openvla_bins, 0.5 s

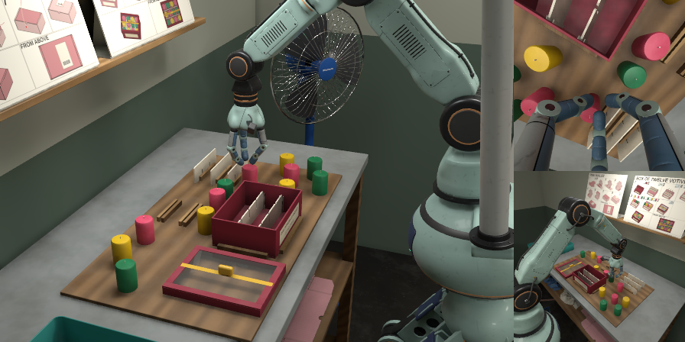R -28 -33 1577, 0 91 41, -94 -14 31, 17, tips 0 -17 146, 15 8 146, -14 8 146. Base. Camera 776, 0 -90 -44

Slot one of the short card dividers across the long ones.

110 111 194 130 131 128 32 128 128 128 128 128 128 128 128 128 128 128 128
